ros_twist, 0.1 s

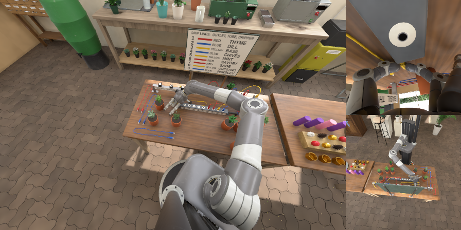R 486 531 10, -19 45 -87, -98 -12 15, 11, tips 0 -20 158, 30 125 157, 0 15 160, -30 122 160. Base. Head 35 61. Camera -6 194 857, 40 28 -87, 57 -82 0

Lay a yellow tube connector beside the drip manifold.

twist: {linear: {x: 0.000, y: 0.000, z: 0.000}, angular: {x: 0.00, y: 0.00, z: 0.00}}
gripper: {position: 0.000}
thumb: {thumb_x: 0.000, thumb_y: 0.043, thumb_z: -0.018}
index: {index_x: 0.000, index_y: -0.015, index_z: 0.017}
middle: {middle_x: 0.000, middle_y: -0.043, middle_z: -0.027}
ring: {ring_x: 0.000, ring_y: -0.021, ring_z: 0.013}
cmd_vel: {linear: {x: 0.000, y: 0.000}, angular: {z: 0.00}}
head: {pan: 0.00, tilt: 0.00}
